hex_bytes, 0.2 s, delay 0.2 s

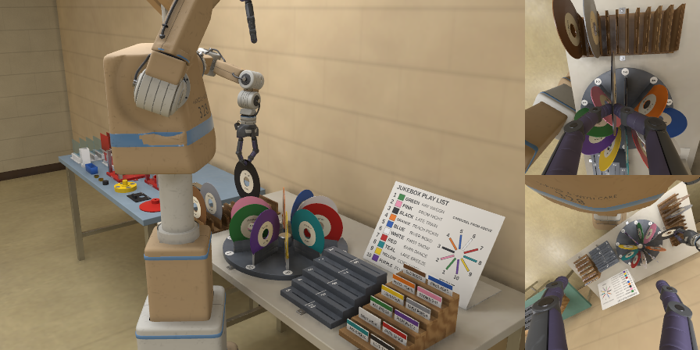R -25 90 1527, 14 99 1, -2 0 100, 126, tips 0 -74 146, 0 74 147. L -65 575 1929, -5 100 -4, 81 7 59, 0, tips 0 7 145, 0 -5 146. Base. Camera 880, 0 31 95, 100 1 0

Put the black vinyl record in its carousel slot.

7F87FE8028008008000008008008008008008006F189E8F08098097F8FFF800800800800800800800800800
